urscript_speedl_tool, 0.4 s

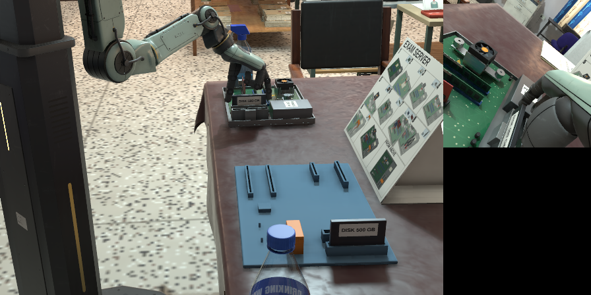R 69 554 1654, 3 100 0, 100 -3 5, 71, tips 19 -6 149, 19 114 150, 8 54 75, -14 52 67. Base. Camera 1398, -1 40 92, 100 2 0

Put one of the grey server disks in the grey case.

speedl(in_tool([-0.001, 0.001, -0.015, 0.00, 0.00, 0.00]), a=5)
rq_move(81)
set_thumb([0.001, -0.010, -0.002])
set_index([0.000, 0.014, -0.001])
set_middle([0.000, -0.002, 0.026])
set_ring([0.000, -0.009, 0.026])
set_base([0.000, 0.000, 0.000])
